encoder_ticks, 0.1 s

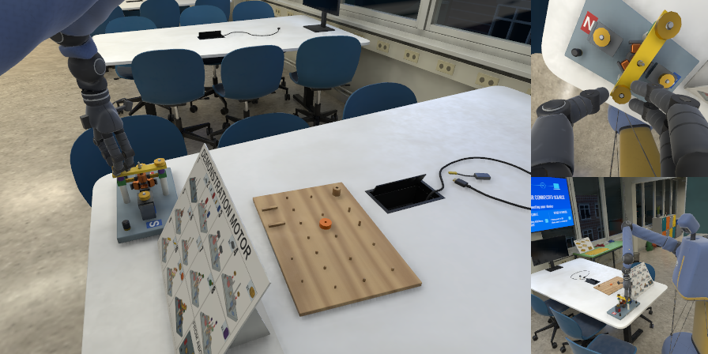R joints 118 12 -120 117 -57 13 -66, 614 52 151, 1 0 -100, -20 -98 0, 31, tips 0 -27 176, 15 26 178, -15 26 178. Torso joints 620. Base. Camera 123 -710 650, 71 43 -56, 51 -86 -1
3387,2183,678,3385,1402,2193,1298,31,0,-27,176,15,26,178,-15,26,178,620,0,0,2048

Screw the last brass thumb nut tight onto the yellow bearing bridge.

3406,2173,653,3387,1435,2202,1023,31,0,-27,176,15,26,177,-15,25,178,620,0,0,2048
